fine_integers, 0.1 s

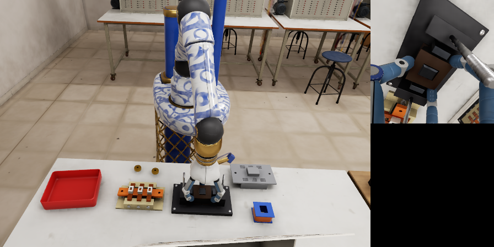R 523 -36 49, -1 0 -100, 97 -22 -1, 60, tips 0 -38 146, 34 18 146, -33 18 146. Base. Camera 1026 -203 703, -79 16 -59, 18 98 3
52298,-3556,4856,-24521,-19532,112,5999,0,-3805,14619,3358,1811,14642,-3300,1839,14619,0,0,0

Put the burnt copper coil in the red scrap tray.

52309,-3552,5231,-24528,-19537,96,4499,0,-2184,14181,1137,655,13913,-1213,728,13891,2,5,3
